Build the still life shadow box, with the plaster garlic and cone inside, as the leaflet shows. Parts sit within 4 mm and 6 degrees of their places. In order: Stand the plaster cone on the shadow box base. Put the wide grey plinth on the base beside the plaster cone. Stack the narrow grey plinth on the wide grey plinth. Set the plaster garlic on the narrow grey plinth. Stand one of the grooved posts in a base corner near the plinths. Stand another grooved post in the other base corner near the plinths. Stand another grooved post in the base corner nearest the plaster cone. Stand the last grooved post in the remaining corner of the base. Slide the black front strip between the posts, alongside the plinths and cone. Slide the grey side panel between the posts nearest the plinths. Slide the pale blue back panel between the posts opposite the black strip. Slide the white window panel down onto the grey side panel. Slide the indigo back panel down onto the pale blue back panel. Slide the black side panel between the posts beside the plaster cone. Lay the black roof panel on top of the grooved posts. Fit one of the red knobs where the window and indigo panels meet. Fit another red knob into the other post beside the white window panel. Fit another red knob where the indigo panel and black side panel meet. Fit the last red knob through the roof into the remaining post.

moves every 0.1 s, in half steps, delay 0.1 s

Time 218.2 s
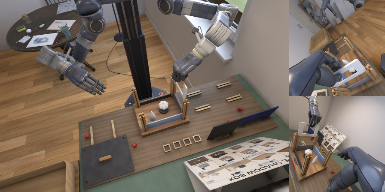C553 R427638368541591498573466440096t515488623i521606624m504606625r487607622l472604602e372660430 L524642373496600500596504528000t515461624i524446625m507446625r490458556l478459551e586612443

hold
L499524502
L501548503
L501560503
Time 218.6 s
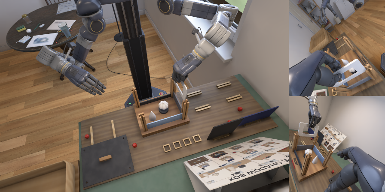C553 R427638368541591498573466440096t515488623i521606624m504606625r487607622l472604602e372660430 L524644373496600500596504528000t515461624i524446625m507446625r490458556l478459551e585614444

L501562503e499528508
L501560503
L501556503
L501544503
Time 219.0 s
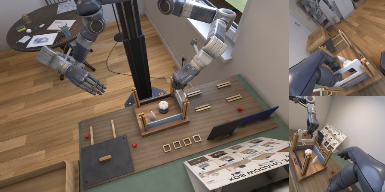C553 R427638368541591498573466440096t515488623i521606624m504606625r487607622l472604602e372660430 L524658373496600500596504528000t515461624i524446625m507446625r490458556l478459551e585621445

L499530502t502489496r500499500
L499516504
hold
hold
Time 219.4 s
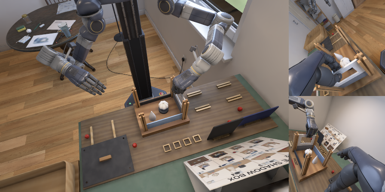C553 R427638368541591498573466440096t515488623i521606624m504606625r487607622l472604602e372660430 L524666373496600500596504528001t515461624i524446625m507446625r490457556l478459551e584625446

hold
Lt501494498i499503499m499503499
L499496502t500500501i500501500m500501500
Lt500501500i500498500m500498500
L501492503t500502500i500497500m500497500
L501470503t500503499i500496499m500496499
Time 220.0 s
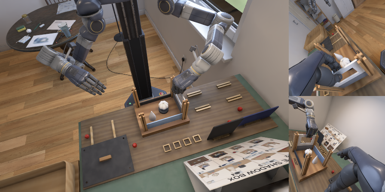C553 R427638368541591498573466440096t515488623i521606624m504606625r487607622l472604602e372660430 L524665373496600500596504528003t515463625i524445626m507445626r490457556l478459551e585625446

L504444501500496500500t500507500i500492500m500493500r500501502l500501501e506470495
L518428497500484500500r500502504l500501504e513454504
L538422493500472500500m500495500r500501503l500501503
L563436486500466500500r500501506l501501506
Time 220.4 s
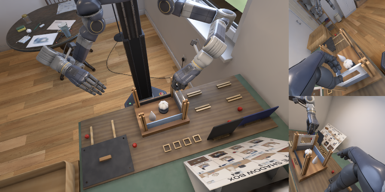C553 R427639368541591498573466440096t515488623i521606624m504606625r487607622l472604602e372660430 L526655373496600500594504533016t515468624i524438625m507438625r490458558l478459553e586619447

L581456482500464500500
L593476477501464498500r500501505e513482525
L596488476501464498500l500500502e512480523
L596496476501464498500r500500502e509490519
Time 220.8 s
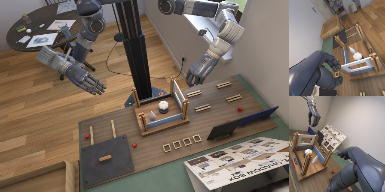C553 R427638368541591498573466440096t515488623i521606624m504606625r487607622l472604602e372660430 L543644368496600499582504557019t515470624i524436625m507436625r490459564l479461558e590613452

L595498478501464498500e506494514
L595500478500464500500e505494512
L595502478500464500500e503492505
L596504476501464498500e500492500
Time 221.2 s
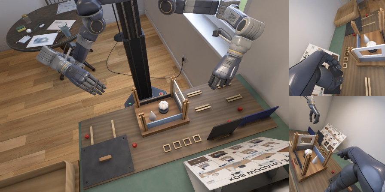C553 R427639368541591498573466440096t515488623i521606624m504606625r487607622l472604602e372660430 L564644362497600499563503577019t515470624i524436625m507436625r490459566l479460559e591611456

L596506476501464498500e499490497
L593508477501464498500e497490489
L591512477501464498500e494496486
L591522477499464497500e493500481
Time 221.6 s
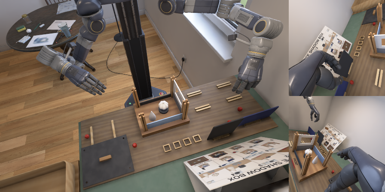C553 R427638368541591498573466440096t515488623i521606624m504606625r487607622l472604602e372660430 L585646357497600499540502592019t515470624i524436625m507436625r490459566l479460559e591609456

L589530478499464497500
L584540480501464498500
L578552481501464498500
L569566482501464498500
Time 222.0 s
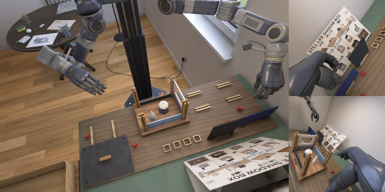C553 R427638368541591498573466440096t515488623i521606624m504606625r487607622l472604602e372660430 L605652352498600499513501599019t515470624i524436625m507436625r490459566l479460559e589610451

L557576487501464498500
L538584491499464497500e490526484
L523584495499468497500e490528491
L511570497501476498500
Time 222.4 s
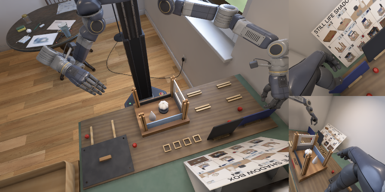C553 R427639368541591498573466440096t515488623i521606624m504606625r487607622l472604602e372660430 L618669348499600499486500599019t515470624i524436625m507436625r490459566l479460559e587615446

L503552499501484498500
L499528502499490497500
hold
hold
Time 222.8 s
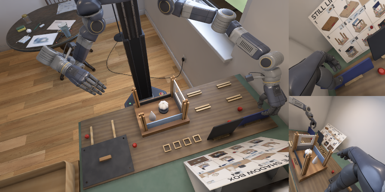C553 R427638368541591498573466440096t515488623i521606624m504606625r487607622l472604602e372660430 L620680347500600499472501596019t515470624i524436625m507436625r490459566l479460559e585620445

hold
hold
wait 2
L495498503
hold
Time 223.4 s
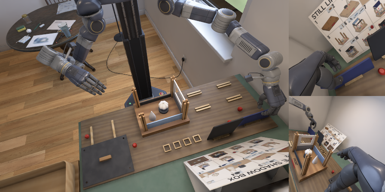C553 R427638368541591498573466440096t515488623i521606624m504606625r487607622l472604602e372660430 L620680347500600499472501596019t515470624i524436625m507436625r490459566l479460559e585620445

hold
hold
L499518502502500501500
L499536502502502501500
L499538502
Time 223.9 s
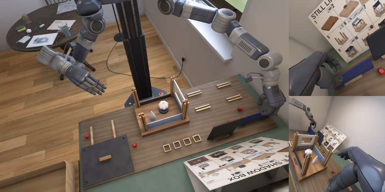C553 R427638368541591498573466440096t515488623i521606624m504606625r487607622l472604602e372660430 L620682347500600500472500596019t515470624i524436625m507436625r490459566l479460559e585621445

L499528502
L499516504
L499504504500500500500
hold
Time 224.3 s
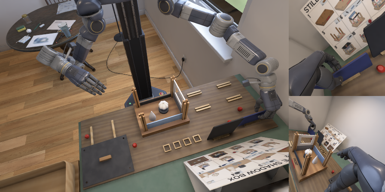C553 R427638368541591498573466440096t515488623i521606624m504606625r487607622l472604602e372660430 L620689347500600500473500596019t515470624i524436625m507436625r490459566l479460559e583625443

hold
Lt500496500i500504500m500503500
Lt500495500i500505500m500504500
Lt500495500i500505500
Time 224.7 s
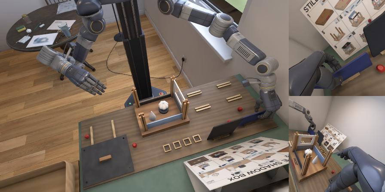C553 R427638368541591498573466440096t515488623i521606624m504606625r487607622l472604602e372660430 L620689347500600500473500596016t515469625i524438626m507437625r490459566l479460559e583625443

Lt500495500i500506500m500504500
Lt500495500i500505500m500504500
Lt500495500i500506500m500504501
Lt500495500i500506500m500505501
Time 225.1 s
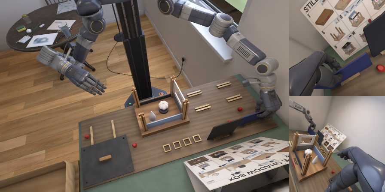C553 R427638368541591498573466440096t515488623i521606624m504606625r487607622l472604602e372660430 L620689347500600500473500596005t515463625i524444626m507442625r490459566l479460559e583625443

Lt500500499i500501499m500505500
Lt500497499i499503499m500501499
Lt501491497i499505498m499502498r500500499
Lt501485496i498507498m499503498r500500497l500500497
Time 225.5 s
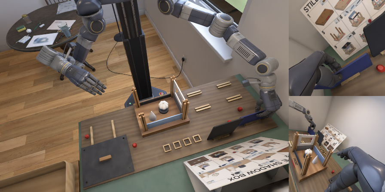C553 R427638368541591498573466440096t515488623i521606624m504606625r487607622l472604602e372660430 L620689347500600500473500596003t515463625i524446626m507445625r490459566l479460559e583625443

Lt501484495i498508497m499506497l501500497
Li498509497r500500497
L497494501r500500497l501499498
L497486501l500500498
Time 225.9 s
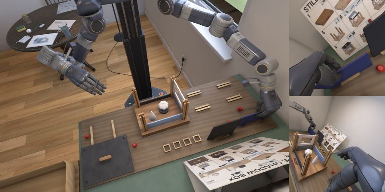C553 R427638368541591498573466440096t515488623i521606624m504606625r487607622l472604602e372660430 L620689347500600500473500596000t515461625i525446626m506445625r490460563l479460557e583625443

L497464503r500500497l500500498
L491442503r500500497l500500498
L468428502e521460521
L441428502r500499497l500499498e523454528
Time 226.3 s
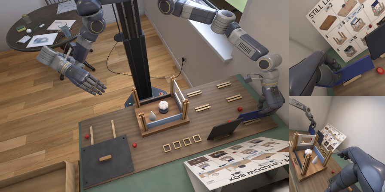C553 R427638368541591498573466440096t515488623i521606624m504606625r487607622l472604602e372660430 L618680347500600500473500596000t515461625i525447626m506445625r491460559l479460554e585621445

L419436504
L409446503
L403452501r499499499l500499498
L403456501e502464501
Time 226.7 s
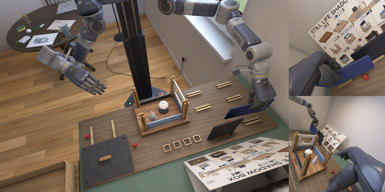C553 R427638368541591498573466440096t515488623i521606624m504606625r487607622l472604602e372660430 L601667347500600500473500596000t515461625i525447626m506445625r491459557l479459552e589612451

L403454501e500460494
L401454500e493460483
L401456500e490464480
L403456501e488466479
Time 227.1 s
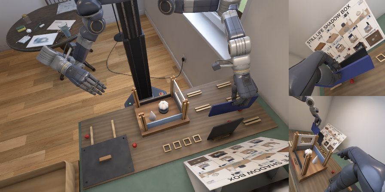C553 R427639368541591498573466440096t515488623i521606624m504606625r487607622l472604602e372660430 L579658347500600500473500596000t515461625i525447626m506445625r490458556l478458551e589604450

L401454500e483464474
L403454503
L403454503
L403456501
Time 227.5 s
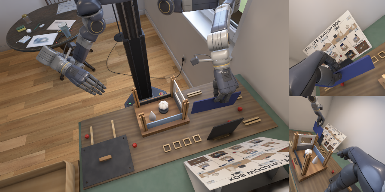C553 R427638368541591498573466440096t515488623i521606624m504606625r487607622l472604602e372660429 L558648347500600500473500596000t515461625i525447626m506445625r490458556l478458551e586596445

L403456501e465466457
L403456501e460462456
L403456503e456468454
L403456503t503485495m500505498r500499499e453474456
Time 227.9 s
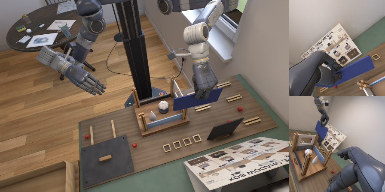C553 R427638368541591498573466440096t515488623i521606624m504606625r487607622l472604602e372660430 L536638347500600500473500596000t515461625i525447626m506445625r490458556l478458551e579589437

L403456501e449474456
L405458501i497509497e443474455
L405468501e441480456
L411482503e442490458
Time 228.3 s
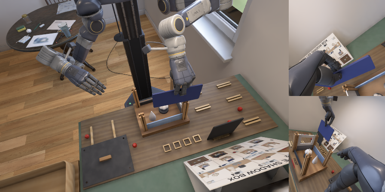C553 R427638368541591498573466440096t515488623i521606624m504606625r487607622l472604602e372660430 L515629346500600500473500596000t515461625i525447626m507444626r490457556l478458551e568582427

L438506503e459502470
L468526502
L491524503
hold
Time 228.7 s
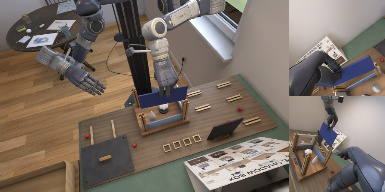C553 R427639368541591498573466440096t515488623i521606624m504606625r487607622l472604602e372660430 L503632346500600501473499596000t515461625i524447626m507444626r490457556l478458551e559582421

hold
hold
hold
L501498503
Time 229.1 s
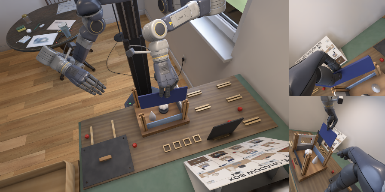C553 R427638368541591498573466440096t515488623i521606624m504606625r487607622l472604602e372660430 L503632347500600500473500596000t515461625i524447626m507444626r490457556l478458551e559583421

L504498501
L506498502
hold
hold
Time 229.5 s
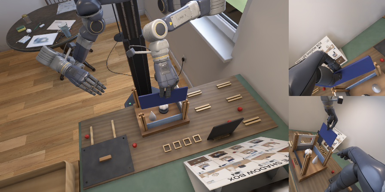C553 R427639368541591498573466440096t515488623i521606624m504606625r487607622l472604602e372660430 L503632346500600500473500596000t515461625i524447626m507444626r490457556l478458551e559583421

hold
L503500505496494499500
L503504505492488499500
L503508505492486499500
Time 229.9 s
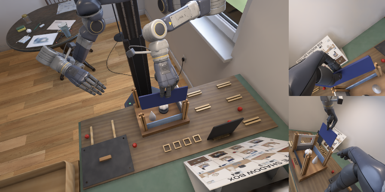C553 R427639368541591498573466440096t515488623i521606624m504606625r487607622l472604602e372660430 L503633346500600498470501595000t515461625i524447626m507444626r490457556l478458551e559583421

L503512505494486498500
L503520505
L501526504
L501518503
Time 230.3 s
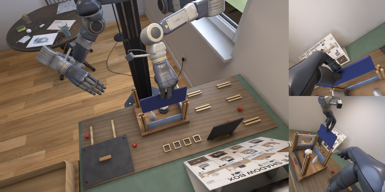C553 R427639368541591498573466440096t515488623i521606624m504606625r487607622l472604602e372660430 L504637347501600495463505593000t515461625i524447626m507444626r490457556l478458551e558583420

hold
hold
hold
L503498505499500502500
L503502503
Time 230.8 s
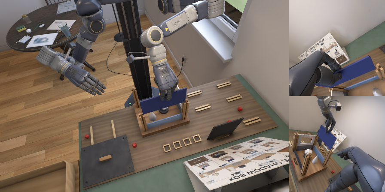C553 R427639368541591498573466440096t515488623i521606624m504606625r487607622l472604602e372660430 L503638347501600495463505593000t515461625i524447626m507444626r490457556l478458551e559585420

L503508503499498502500e500500500
L501512503
L499514502
L501514503
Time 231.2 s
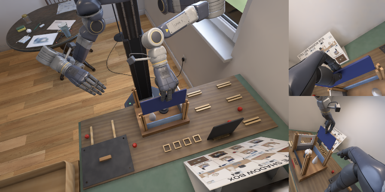C553 R427639368541591498573466440096t515488623i521606624m504606625r487607622l472604602e372660430 L504640347500600495462505593000t515461625i524447626m507444626r490457556l478458551e559585420

L503508505
L503502505
hold
L501498503
L501502503
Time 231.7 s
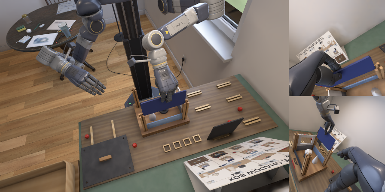C553 R427639368541591498573466440096t515488623i521606624m504606625r487607622l472604602e372660430 L504642347500600495462505593000t515461625i524447626m507444626r490457556l478458551e559586419

L501524503
L501546503
L501558503e497528491
L501562503e500526494
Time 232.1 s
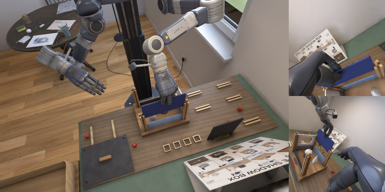C553 R427639368541591498573466440096t515488623i521606624m504606625r487607622l472604602e372660430 L504649347500600495462505593000t515461625i524447626m507444626r490457556l478458551e559589419

L501562503i497510496e500528494
L501558503e500532494
L501546503e499526496
L501532503500500500500e495520494
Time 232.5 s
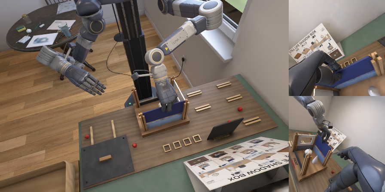C553 R427639368541591498573466440096t515488623i521606624m504606625r487607622l472604602e372660430 L504663347500600495463505593000t515461625i524447626m507444626r490457556l478458551e559595417

L501514503e499510497
L501502503e502502501
hold
hold
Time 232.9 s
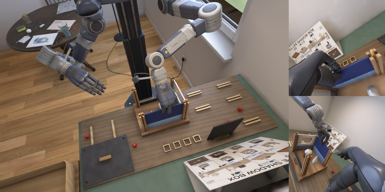C553 R427639368541591498573466440096t515488623i521606624m504606625r487607622l472604602e372660430 L504666346500600495463505593000t515461625i524447626m507444626r490457556l478458551e558598416

Lt502493498i499505498m500503499
L501496503t500499500i500501500m500501500
Lt500501500i500498500m500498500
L501492503t500503500i500497500m500497500
L501470503t500503499i500496499m500496499
L506448502t500507500i499490500m500493500r500501502l500501501
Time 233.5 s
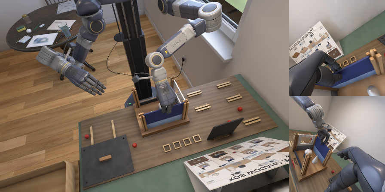C553 R427639368541591498573466440096t515488623i521606624m504606625r487607622l472604602e372660430 L504665346500600495462504593004t514463625i524445626m507443626r490457556l478458551e559597417

L530442497502502501500t500507500i500491500r500502506l501502505e518472516
L558448489502504501500i500494500r500501504l500501504e533472527
L581466482502504501500r500501503l501502504e544484535
L595488480502504501500r500501505l500501504e545502535
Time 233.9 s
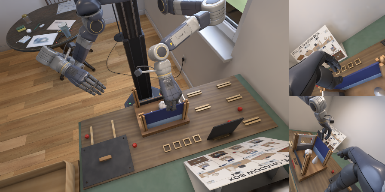C553 R427638368541591498573466440096t515488623i521606624m504606625r487607622l472604602e372660430 L510654345500600496464504593019t514470625i524436626m507436626r490459560l478460554e563592420

L599504479502504501500l501501504e542512532
L598508481500504500500r500500504e537516529
L596508480501504498500r500500502e533520527
L596510480l500500501e526520523
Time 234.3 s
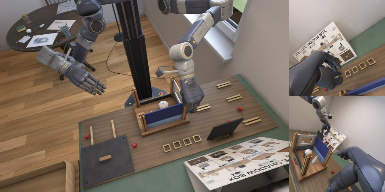C553 R427638368541591498573466440096t515488623i521606624m504606625r487607622l472604602e372660430 L531653340500600497467502594020t515471625i524436626m507436626r490460565l479461558e572593428

L597510478500504500500e521516519
L597508478502504501500t500499499
L596510480502504501500
L594514482500504500500
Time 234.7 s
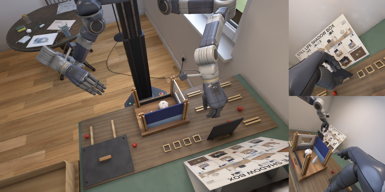C553 R427638368541591498573466440096t515488623i521606624m504606625r487607622l472604602e372660430 L552656335500600499469501595020t515471625i524436626m507436626r490460566l479461559e577597433

L590524482501504498500
L576534484e496528492
L547540490500502500500
L522538497
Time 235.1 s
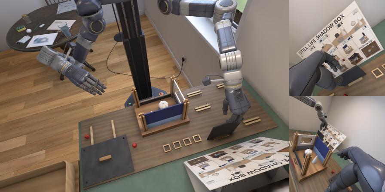C553 R427638368541591498573466440096t515488623i521606624m504606625r487607622l472604602e372660430 L571661330500600500472500596019t515470624i524436626m507436626r490460566l479461559e579604433

L506522500
hold
hold
hold
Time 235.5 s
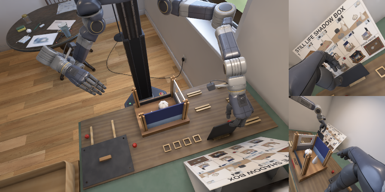C553 R427638368541591498573466440096t515488623i521606624m504606625r487607622l472604602e372660430 L574667329500600500473500596019t515470624i524436626m507436626r490460566l479461559e578607433

L501498503
L501508503
L499526504
L499536504501502498500
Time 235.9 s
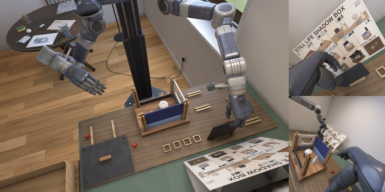C553 R427638368541591498573466440096t515488623i521606624m504606625r487607622l472604602e372660429 L574668329500600500473500596019t515470624i524436626m507436626r490460566l479461559e578607433

L499534502
L499522502
L499510504
hold
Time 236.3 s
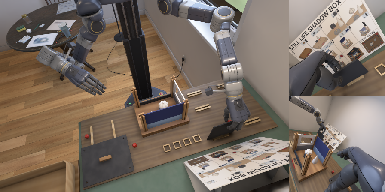C553 R427638368541591498573466440096t515488623i521606624m504606625r487607622l472604602e372660429 L574675329500600500473500596019t515470624i524436626m507436626r490460566l479461559e578611432

hold
hold
L501498503t500497500i500507499m499506499
hold
Lt500497501i500506500m500506500
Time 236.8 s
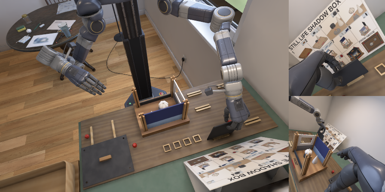C553 R427638368541591498573466440096t515488623i521606624m504606625r487607622l472604602e372660430 L574675329501600500473500596015t515469624i524439625m506438626r490460566l479461559e578612432

Lt500497500i500505500m500505500
Lt500496500i500504500m500505500
Lt500495500i500506500m500506500
Lt500496500i500505500m500505500
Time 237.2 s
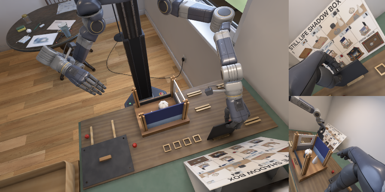C553 R427638368541591498573466440096t515488623i521606624m504606625r487607622l472604602e372660429 L574675329501600500473500596005t515465624i524445625m506445625r490460566l479461559e578612432

Lt500499500i500501500m500501500
Lt501494497i499502498m500502498r500500499l500500499
Lt502488496i498503498m500503497r500500497l501500497
Lt502487495i498505497m499505496
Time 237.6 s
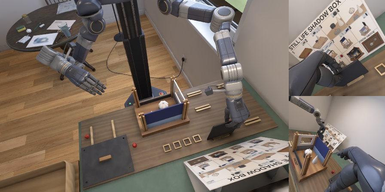C553 R427638368541591498573466440096t515488623i521606624m504606625r487607622l472604602e372660429 L574675329501600500473500596002t515464624i524447625m506447625r490460565l478461559e578611432

Lm499505497r500500497
L499496504i499506497m499506497r500500497l501499497
L499492504i499506498m500506498
L499476502500502500500t501489497r500500497
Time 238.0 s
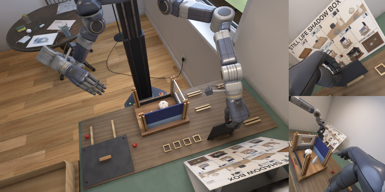C553 R427638368541591498573466440096t515488623i521606624m504606625r487607622l472604602e372660429 L574675329501600500473500596001t515462624i523447625m506447625r490460561l479461555e578612432

L499452502500504500500r500500497l500500498e501476503
L496426505500512500500e505466504
L492406506500524500500e505466506
L481396509500534500500t501489496r500499498l500499499e503464505
